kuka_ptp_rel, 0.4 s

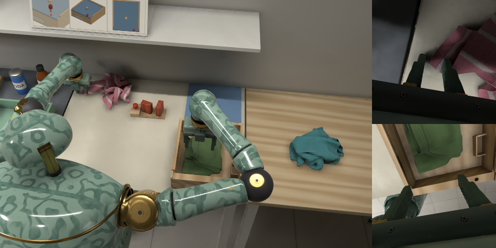R joints 140 74 -108 119 149 -123 84, 431 -352 182, 0 0 -100, 7 -100 0, 80. L joints 96 6 -67 19 88 -90 48, 758 229 15, 23 5 -97, 16 -99 -2, 30. Torso joints 201. Base. Camera -340 -425 1213, 64 10 -77, 18 -98 2

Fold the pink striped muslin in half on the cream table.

R: PTP_REL {A1 -0.03, A2 -0.02, A3 0.00, A4 -0.05, A5 -0.02, A6 0.02, A7 -0.04}
L: PTP_REL {A1 0.63, A2 -1.84, A3 -0.12, A4 -3.48, A5 -0.40, A6 1.07, A7 -1.75}
L: GRIP(23.1)
